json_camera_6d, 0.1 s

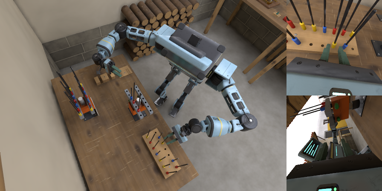R -170 -160 1134, 82 53 -22, -6 46 88, 44. L 157 297 1045, -79 53 31, -39 -82 41, 27. Base. Camera 1876, 7 -46 -88
{"right": {"position": [-0.170, -0.160, 1.134], "rotation": [-0.573, 0.708, -0.413, -0.063, 0.464, 0.884], "gripper": 0.044}, "left": {"position": [0.157, 0.297, 1.045], "rotation": [-0.467, -0.203, -0.861, -0.392, -0.825, 0.407], "gripper": 0.027}, "base": [0.000, 0.000, 0.000]}

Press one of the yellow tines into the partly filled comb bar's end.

{"right": {"position": [-0.169, -0.160, 1.134], "rotation": [-0.573, 0.707, -0.413, -0.064, 0.464, 0.883], "gripper": 0.044}, "left": {"position": [0.156, 0.297, 1.045], "rotation": [-0.465, -0.203, -0.862, -0.394, -0.824, 0.407], "gripper": 0.027}, "base": [0.000, 0.000, 0.000]}
